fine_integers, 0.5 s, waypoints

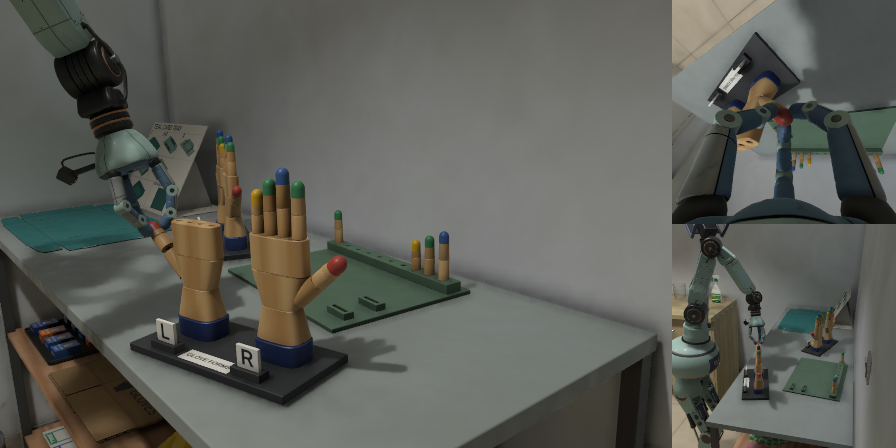R 352 17 170, 19 -27 -94, 83 56 0, 16, tips 0 -16 146, 14 8 146, -14 8 145. Base. Camera 24 -882 372, 59 78 -22, 79 -61 -3
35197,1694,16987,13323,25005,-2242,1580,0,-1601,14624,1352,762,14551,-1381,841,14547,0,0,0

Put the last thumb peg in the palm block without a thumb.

35571,686,15959,13434,24969,-2383,96,0,397,13524,-763,-698,13061,719,-660,13046,-15,0,0
